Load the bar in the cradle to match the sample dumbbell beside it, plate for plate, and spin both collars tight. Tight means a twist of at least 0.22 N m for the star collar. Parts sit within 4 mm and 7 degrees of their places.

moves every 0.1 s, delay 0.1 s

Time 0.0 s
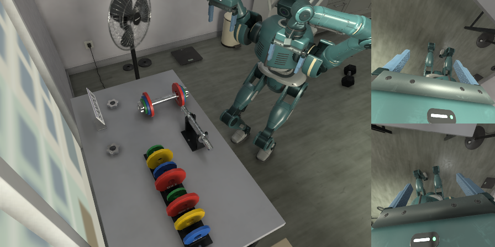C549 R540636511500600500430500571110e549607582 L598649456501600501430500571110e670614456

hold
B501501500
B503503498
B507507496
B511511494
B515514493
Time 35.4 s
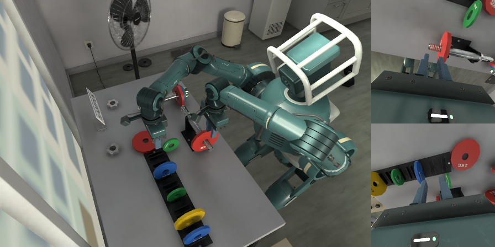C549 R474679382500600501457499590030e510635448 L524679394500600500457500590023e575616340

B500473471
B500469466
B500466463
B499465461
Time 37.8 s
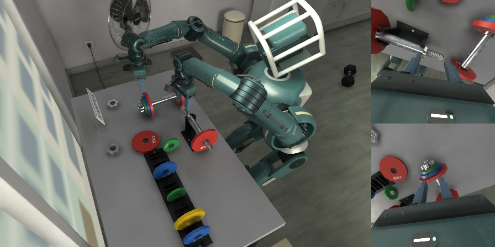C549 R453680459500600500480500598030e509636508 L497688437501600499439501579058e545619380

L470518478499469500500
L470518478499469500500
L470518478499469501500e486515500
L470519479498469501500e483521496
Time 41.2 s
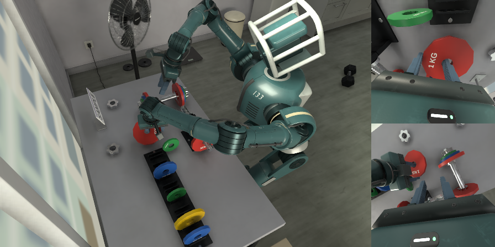C549 R477666438463593494482500598036e523620514 L469705419498594534401503485049e533643362

R528486478497500510500 L510482508523499506500e517510465
R520490485498500506500 L510482507522499506500
R510495492499500503500 L510482508522499506500
L510480508523500506500
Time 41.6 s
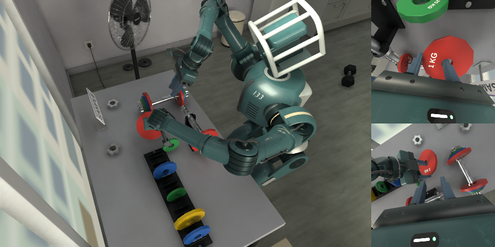C549 R488661430451587491482500598036e530613510 L474699423491578562401502484049e539648347

L510481508523500505500
L510481507522499505500
L511481507522499505500
L512480506523499506500
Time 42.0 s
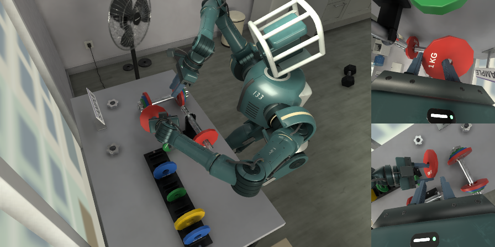C549 R488661430451587491482500598036e530612509 L478692426487553584401502483049e545658337

L512480506523500506500
L512479506523500506500
L512479506522500506500
L512481505521499505500
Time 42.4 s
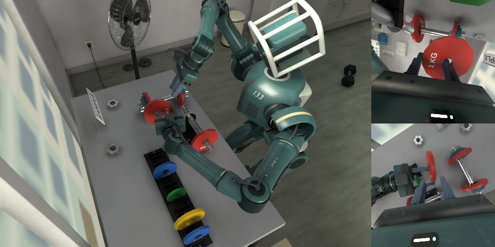C549 R488661430451587491482500598036e530612509 L482684429483522596402501483049e550671330

L511483504517499504500e509524495
L509486503512500504500e506514497
L505490502e503509499
L503495501502501502500e501506500
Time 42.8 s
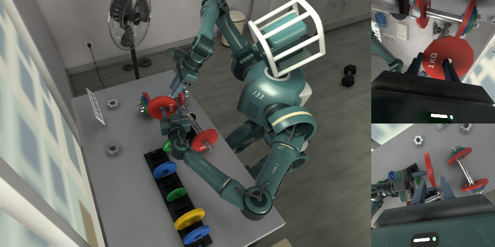C549 R488661430451587491482500598036e530612509 L486679430482501598402501482049e553681328

Le500501500
L501498501501500502500
hold
R501499500
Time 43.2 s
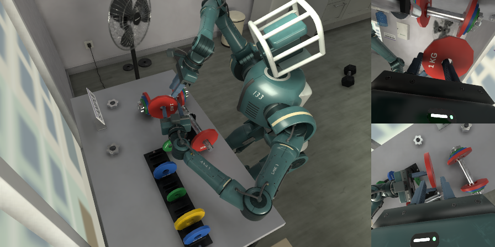C549 R488661430451587491482500598036e530612509 L487679431482501598402500482049e554682328

L500497500
hold
hold
R501499500
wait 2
R501500500
hold
R499502498500500498500
R494505495501499494500
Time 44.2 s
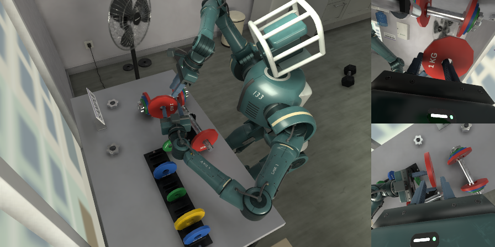C549 R488661429451587491482500598036e530612509 L486678431482501598402500482049e553682328

R490512493501499492500
R488521494501500494500e489509491
R489524497
R491520498
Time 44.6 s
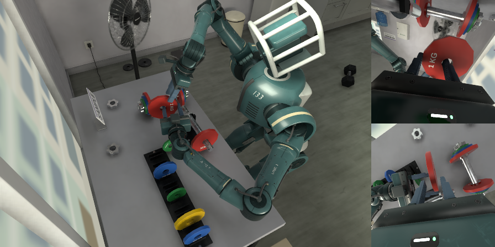C549 R484668427459591492481500598036e526616506 L486679431482501598402500482049e553682328

R495513499
R498506499
hold
hold
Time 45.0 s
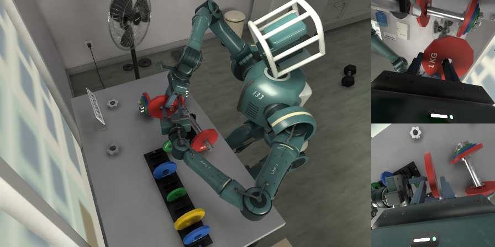C549 R482672427459591492481501598036e524617505 L486678431482501598402500482049e553682328

R501500500500500500464
hold
hold
hold
hold
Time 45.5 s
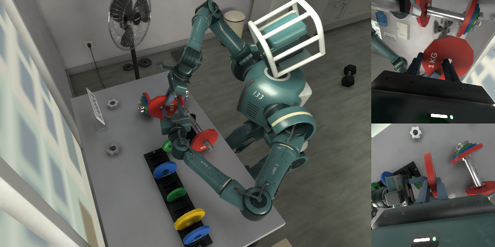C549 R482672427459591492482500598014e524618505 L486678430482500598402500482049e553682328

R501499500
hold
hold
hold
L501499501500500501510
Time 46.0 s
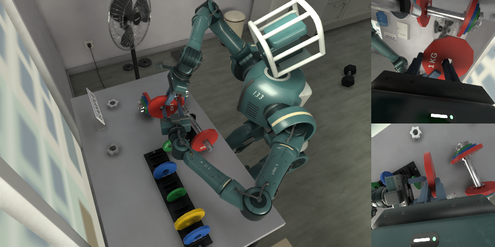C549 R482672427459591492481500598013e524618505 L487678430482500598402500482049e553682328

L501499501500500501509
L499499500
hold
L501499494
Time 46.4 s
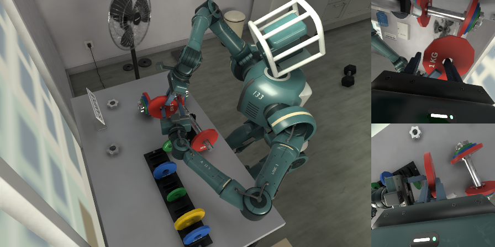C549 R482673427459591492481500598013e524618505 L487678430482500598402500482058e553682328

L504500485
R500497507500499499500 L506500475
R498497519502497496500 L507500468500499500500
R497495532503495492500 L511501469497499499500
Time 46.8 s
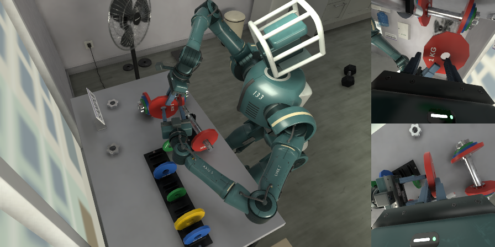C549 R482673430463593492479500598013e523619507 L488678422482500598402500482058e559682324

R498491542504493490500 L517500473493500498500
R500493543504492489500e498507532 L520500477486500497500
R503498535504492490500 L520502482477500496500
R508506524504493490500 L518504484471500494500
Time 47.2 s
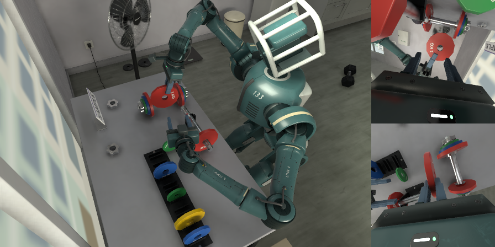C549 R482672444478597494470499595013e521622517 L494678412482515597402500482058e567678320

R515517517504494491500 L518505485468500493500e507463500
R521530512503494491500 L518504484468500493500e505465502
R525539508503494491500 L518502483468500494500e501467505
R524536506503495492500 L518502481469499494500
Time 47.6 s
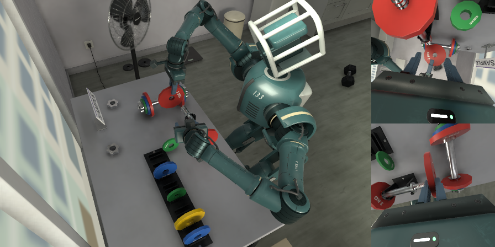C549 R488682451492600497461500592013e519626524 L502680406485557581402500482058e571663319

R519526505503496494500 L519501481469499494500
R512513504502497496500 L520501481469500493500
R506503502 L520500481469500493500
L520499481469500493500
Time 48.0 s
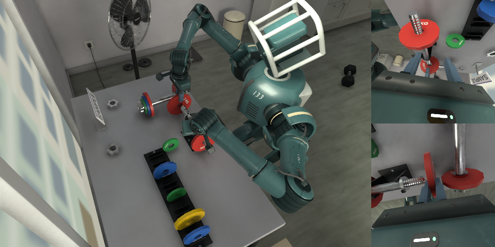C549 R495693453501600500456500590013e516630525 L509680397491587548402500482058e570652322

L521498481469500494500e492470517
L519498483472500494500e493473516
R500497500 L515498486478500495500e495480513
L509498491486500497500
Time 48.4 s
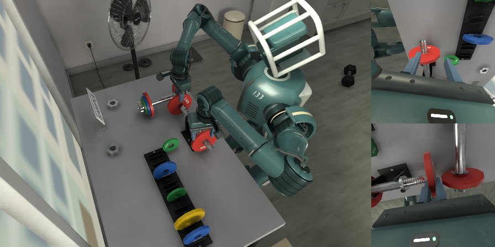C549 R495693453501600500456500590013e516631525 L517680390498600508402500481058e567641329

L504499496
hold
hold
hold
R504497497
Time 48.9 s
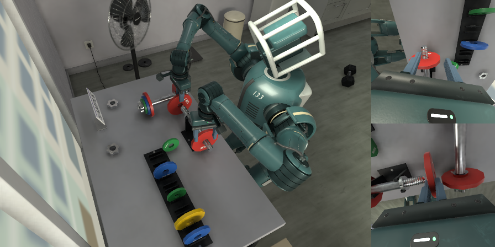C549 R495693453501600500456500590013e516631525 L518679388500600500402500482058e566638331

R508497493e502495495
R509497491e502494493
R506497491e501495493
R504497491e500497493
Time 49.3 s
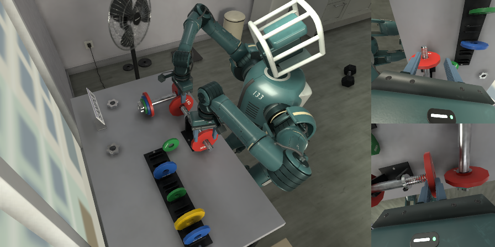C549 R498693451501600500456500590013e516629524 L518679388500600500402500482058e566638331

R504496491e500498493
Re500498496
hold
hold
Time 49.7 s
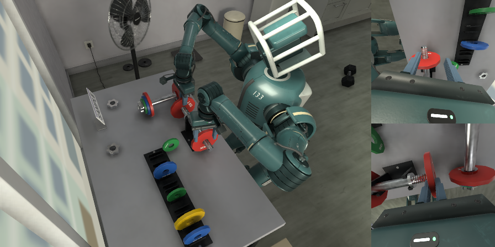C549 R499693448501600500456500590013e516629521 L518679388500600500402500482058e566638331

hold
R504497492
R508497484
R511497479
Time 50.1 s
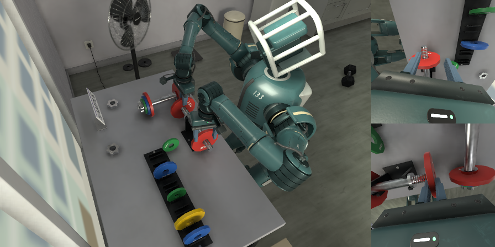C549 R499693447501600500456500590013e516629520 L518679388500600500402500482058e566637331

R510496480499500501500
R509496483e502495485
R507497487e502496487
R505498491e501497491
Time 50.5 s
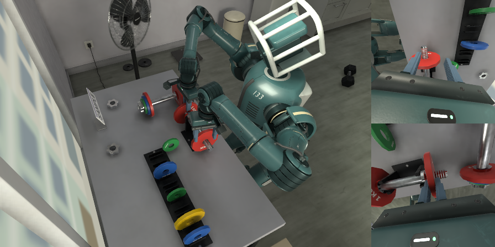C549 R503693439500600500456500590013e515627513 L518679388500600500402500482058e566637331

R502498495500500500500e500499494
R501498498e500499497
R501501499500500500510e501500499
hold
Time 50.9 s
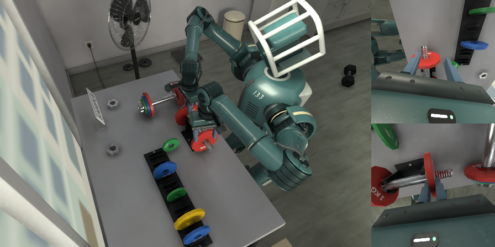C549 R505693436500600500456500590013e515627510 L518679388500600500402500482058e566637331

hold
hold
R500499501
R500491500
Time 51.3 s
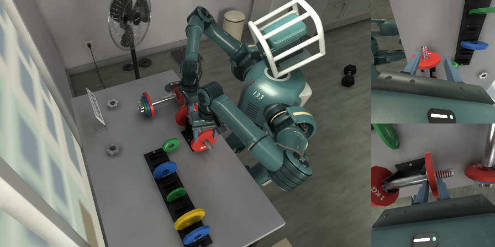C549 R505693436500600500456500590023e516627510 L519679388500600500402500482058e566638331

R500482500
R500476501
R499476502
R495480509
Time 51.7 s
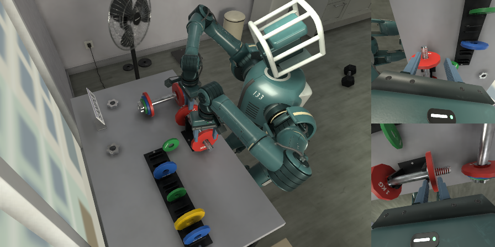C549 R505686436500600500456500590023e517625511 L519679388500600500402500482058e566638331

R492485517e505496515
R490490521
R491493520
R493497513
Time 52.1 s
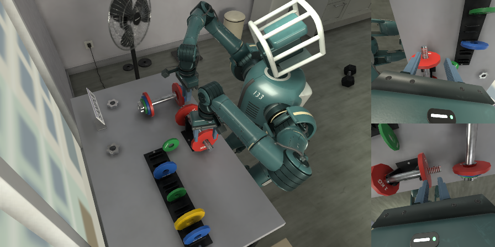C549 R502680443500600500456500590023e519624516 L519679388500600500402500482058e566638331

hold
R500500500
hold
B500501501
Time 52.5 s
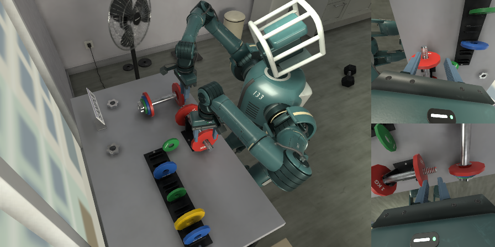C549 R500679445500600500456500590023e519625519 L519679388500600500402500482058e566638331

B500505509
B499512523
B499520538
B498527550
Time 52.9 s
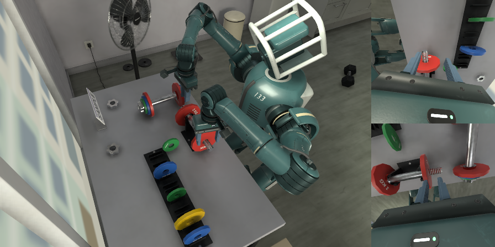C549 R501679438500600500452500588023e518625514 L522679382500600500403500478058e569638328

B498531557
B498531557
B498528551
B499521541
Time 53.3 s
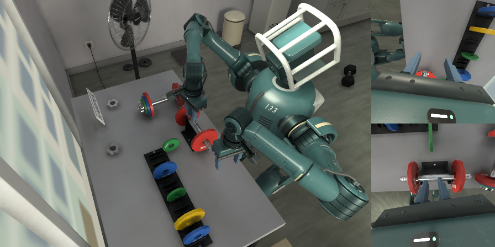C549 R508679410500600500439500579023e512625489 L537679358500600500407500462058e592638313

B499513526
hold
hold
hold
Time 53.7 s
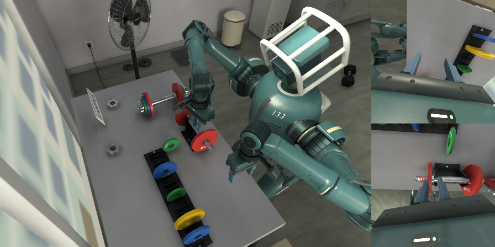C549 R512679400500600500434500575023e511624476 L545679350500600500410500456058e605638307

L500500500
hold
hold
R496502496500507500540 L494502492500500500540
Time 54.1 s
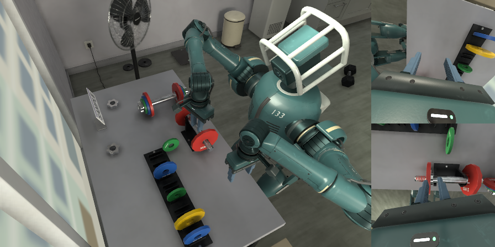C549 R512679401500600500434500575023e511624476 L544679350500600500410500457058e605638307

R492503492500515500540 L486505483500500500540
R487505487500523500540 L477509473500500500540
R484506485500528500540 L472512466500500500539
R482508483500532500540e504498482 L469513462
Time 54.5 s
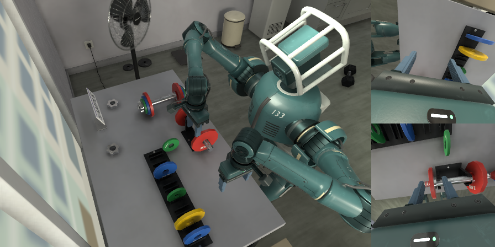C549 R508681397500600500454500589048e511624473 L537682342500600500410500457085e603640307

R482508482500532500540e505498481 L468513461
R482507483499532500540e504499481 L468512461
R482507483499532500539 L468512461
R483507483500532501500 L468512462500500500500
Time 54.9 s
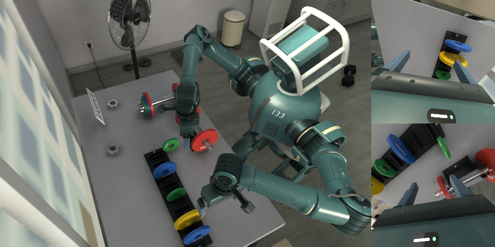C549 R500684390500600500499500600084e512624465 L524687326500600500410500457110e596644306

R483507483500532501500 L469512464e476505507
R482507483500532500500 L475510471
R482507483499532500500 L482506479
R482507483500532500500 L490503489
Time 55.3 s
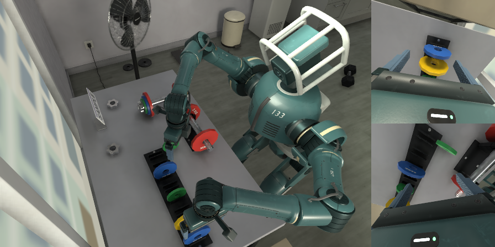C549 R493687383501600500544499590110e513626456 L512692313500600501410501457110e587646309

R482507483500532501500
R483507483500532501500
R483507483499530501500
R485506486499524500500
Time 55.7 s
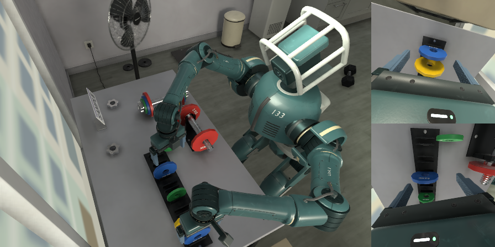C549 R485690376500600500580500560110e514631447 L511692311500600500410500457110e585647310

R488505489500516500500
R493503494500508500500
hold
hold
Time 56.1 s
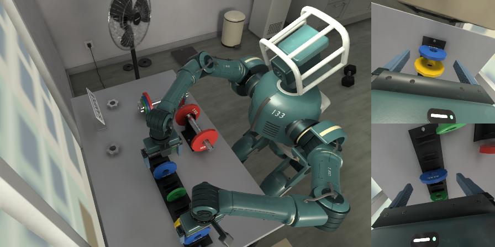C549 R481692372500600500590500543110e514636440 L511692311500600500410500457110e585647310

R500500500
R500502499 L500502500
R500511499 L499511500
R500522500499500500500 L498522500
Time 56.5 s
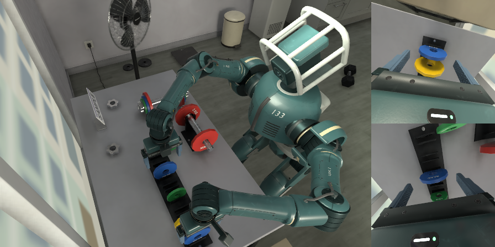C549 R481692371500600500590500543110e514636440 L511693311500600500410500457110e585647310

R500532500 L498531500
R500536499e488516504 L499535500
R500532499e488519503 L500532500
R500524500 L500524500
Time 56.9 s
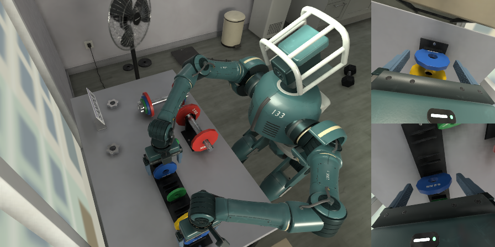C549 R481705371500600499590500543110e510640441 L510705311500600500410500457110e585652308

R500512500 L500513500
R500504500
hold
R500500500500499500467 L500499500500501500467
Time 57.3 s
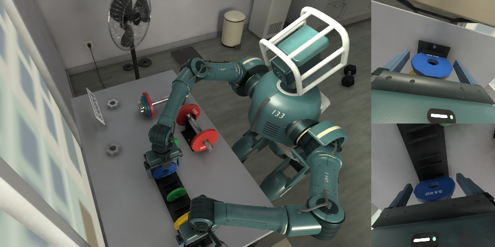C549 R481710371500600499590500543110e508643442 L510710311500600500410500457110e585655307

hold
hold
L500500500
hold
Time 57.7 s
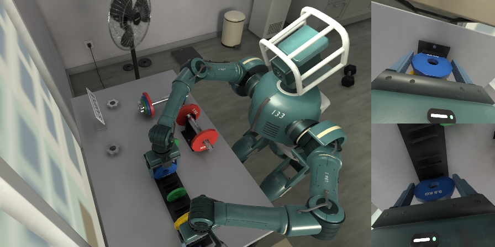C549 R481710371500600499590500544093e508643442 L510710311500600500410500457093e585655307

hold
R500498500 L500499500
R500490500 L500490500
R500480501 L501480500
R500472502 L502471502500500500500
R500470506 L506468504501500498500e501485505
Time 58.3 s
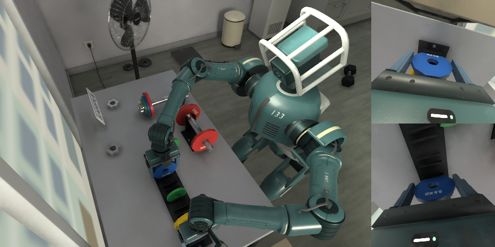C549 R481707371500600499590500544093e509642442 L510707311500600500410500457093e585653307

R499472517 L517469510502500495500e505484503
R498474531 L529470519504500492500e511486500
R497477543 L536474529505499491500e514489498
R496480549 L536478537505499490500e512490499
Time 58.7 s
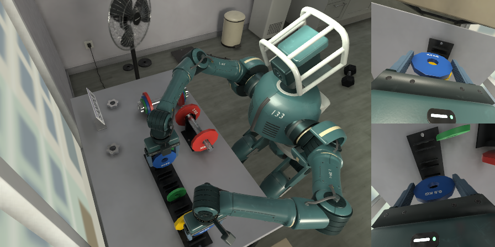C549 R480696378500600499590500544093e509636449 L517695315507600503410508457093e588648308

R495483552 L530486545505500490500e506492501
R495485553 L523493551505500490500e497494504
R496487554 L515501555505500490500e488496507
R497489554 L508506556505500490500e481497510
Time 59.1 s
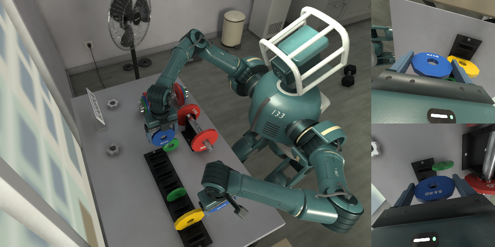C549 R479689399500600499590501544093e508629470 L529689332520597510412523458093e591644308

R498491554 L502511556505500491500e475499513
R498492555e501508552 L499513556505500492500e472501515
R501494555e503512552 L497514556505500492500e470503517
R504496555e508511550 L496515555504500492500e468505520
